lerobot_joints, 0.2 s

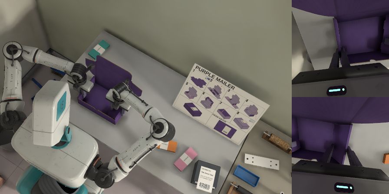R joints 123 26 -119 109 116 -67 71, 403 -87 52, 0 3 -100, 0 -100 -3, 54. L joints 110 36 -105 115 -76 81 75, 388 125 45, 0 0 -100, -2 -100 0, 9. Torso joints 216. Base. Camera -180 -405 1686, 40 13 -91, 49 -87 9
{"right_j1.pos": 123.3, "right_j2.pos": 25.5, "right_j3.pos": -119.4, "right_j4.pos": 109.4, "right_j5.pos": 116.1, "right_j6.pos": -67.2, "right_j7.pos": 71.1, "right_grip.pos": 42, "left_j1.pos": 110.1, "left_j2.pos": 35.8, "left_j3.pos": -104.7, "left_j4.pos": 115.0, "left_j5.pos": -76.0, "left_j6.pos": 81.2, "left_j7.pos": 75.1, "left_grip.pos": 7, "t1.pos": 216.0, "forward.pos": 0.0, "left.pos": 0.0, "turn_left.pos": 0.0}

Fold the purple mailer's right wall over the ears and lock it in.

{"right_j1.pos": 123.3, "right_j2.pos": 25.4, "right_j3.pos": -119.7, "right_j4.pos": 109.4, "right_j5.pos": 116.0, "right_j6.pos": -67.1, "right_j7.pos": 71.1, "right_grip.pos": 42, "left_j1.pos": 110.0, "left_j2.pos": 35.8, "left_j3.pos": -104.8, "left_j4.pos": 114.9, "left_j5.pos": -76.1, "left_j6.pos": 81.1, "left_j7.pos": 75.4, "left_grip.pos": 0, "t1.pos": 216.5, "forward.pos": 0.1, "left.pos": 0.0, "turn_left.pos": 0.0}
